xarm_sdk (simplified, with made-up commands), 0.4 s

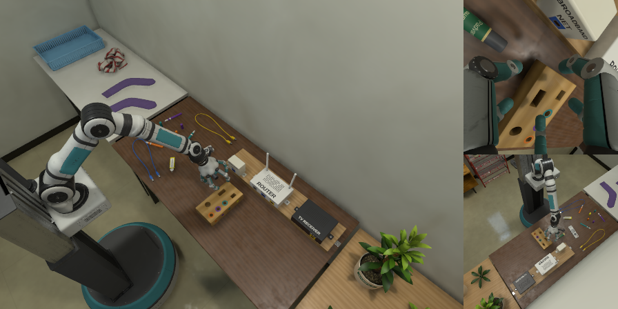R 626 -284 867, 25 -34 -91, -32 -91 25, 90, tips 0 -53 147, 50 -17 147, 31 43 147, -31 42 147, -50 -17 147. Base. Camera 195 -902 2049, 39 46 -80, 72 -70 -5
arm.set_servo_cartesian([625.8, -284.0, 866.5, 164.6, -19.8, -13.9])
arm.set_gripper_position(482)
arm.move_thumb(0.0, -52.9, 146.6)
arm.move_index(49.9, -16.5, 146.8)
arm.move_middle(31.3, 42.6, 146.8)
arm.move_ring(-31.3, 42.3, 147.0)
arm.move_little(-49.9, -16.5, 146.8)
base.move(0.0, 0.0, 0.0)

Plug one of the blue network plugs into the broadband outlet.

arm.set_servo_cartesian([625.5, -283.8, 862.7, 164.6, -19.7, -13.8])
arm.set_gripper_position(484)
arm.move_thumb(0.0, -52.7, 146.9)
arm.move_index(50.4, -16.9, 147.0)
arm.move_middle(31.6, 42.6, 147.0)
arm.move_ring(-31.6, 42.6, 147.0)
arm.move_little(-50.4, -16.9, 147.0)
